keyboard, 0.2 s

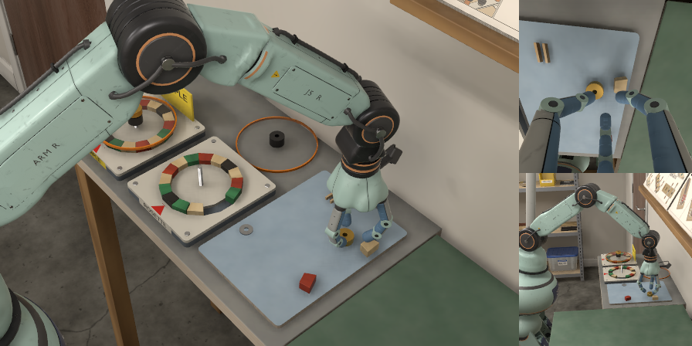R 148 950 848, -1 100 0, 26 0 -96, 35, tips 0 -26 146, 22 13 147, -22 13 146. Base. Camera 1002, 0 69 72, 100 1 0

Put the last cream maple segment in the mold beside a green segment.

> d18 f3 s8 e1
